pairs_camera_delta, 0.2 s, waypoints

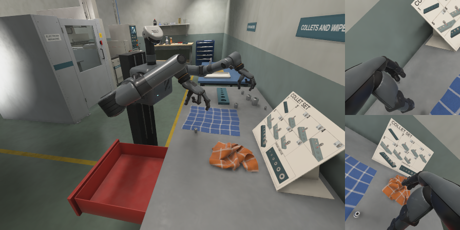R 125 -52 821, 5 88 48, 87 20 -46, 96, tips 17 -13 122, 29 106 123, 6 107 125, -13 40 67. L 514 -191 1116, 5 88 48, -87 -20 46, 56, tips 17 -9 124, 27 -81 125, 6 -82 125, -13 -41 67. Base. Camera 1430, -5 -88 -48

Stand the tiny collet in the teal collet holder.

R: position x=+0 y=+0 z=+0 thumb thumb_x=+0 thumb_y=+0 thumb_z=+0 ring ring_x=+0 ring_y=+0 ring_z=+0 | L: position x=+44 y=+23 z=+16 rotation rx=-0.7 ry=+0.4 rz=-0.7 grip=-14 thumb thumb_x=+0 thumb_y=-10 thumb_z=+0 index index_x=+0 index_y=+5 index_z=+0 middle middle_x=+0 middle_y=+6 middle_z=+0 ring ring_x=+0 ring_y=+0 ring_z=+0 | base forward=+0 left=+0 turn_left=+0.0
